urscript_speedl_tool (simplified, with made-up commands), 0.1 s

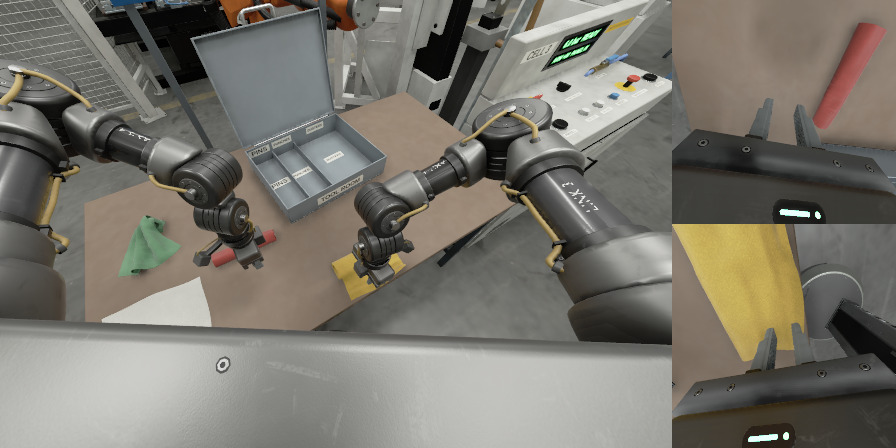R 88 620 217, -1 100 -1, 51 0 -86, 22. L -212 566 244, 0 100 0, -51 0 86, 30. Base. Head 2 58. Camera 1491, 0 85 53, 100 0 0

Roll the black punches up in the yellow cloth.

right: speedl(in_tool([0.105, -0.080, 0.009, 0.00, 0.00, 0.00]), a=5)
right: rq_move(203)
left: speedl(in_tool([0.000, 0.000, 0.000, 0.00, 0.00, 0.00]), a=5)
left: rq_move(185)
set_base([0.000, 0.000, 0.00])
set_head([0.00, 0.00])
